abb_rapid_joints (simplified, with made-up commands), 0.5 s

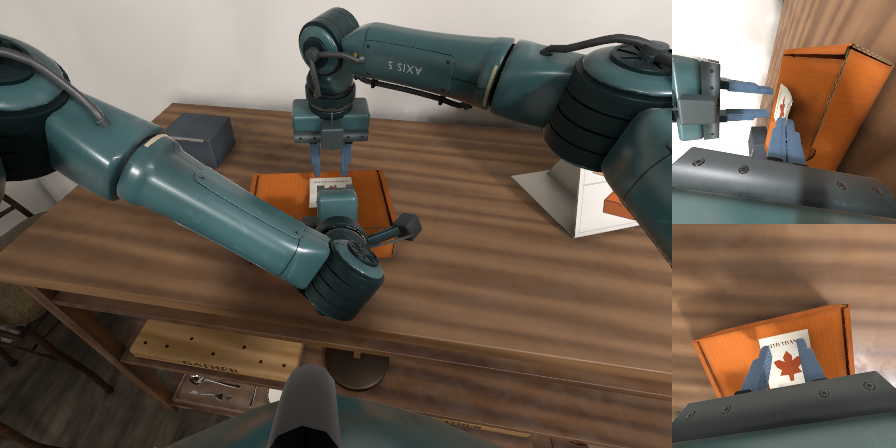R joints 95 9 -94 63 -90 85 54, 581 -29 109, 14 0 -99, -1 -100 0, 36. L joints 100 3 -119 113 -154 93 34, 489 -28 103, 93 -1 -37, -37 0 -93, 0. Torso joints 333. Base. Head -4 45. Camera 111 -6 443, 71 -5 -71, -7 -100 0
T_ROB_R: MoveAbsJ [95.2,9.2,-93.7,63.0,-90.3,85.0,54.2], v10, fine, tool0;
T_ROB_R: g_MoveTo 35.7;
T_ROB_L: MoveAbsJ [100.0,2.8,-119.2,113.0,-154.0,93.1,34.3], v10, fine, tool0;
T_ROB_L: g_MoveTo 0.0;
Set_torso [332.8];
Set_base [0.0,0.0,0.0];
Set_head [-3.9,45.0];

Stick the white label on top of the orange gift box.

T_ROB_R: MoveAbsJ [93.2,9.2,-94.7,63.3,-91.5,82.9,54.6], v50, fine, tool0;
T_ROB_L: MoveAbsJ [99.0,2.4,-119.9,112.7,-154.7,93.3,34.9], v20, fine, tool0;
Set_base [0.1,0.0,0.0];
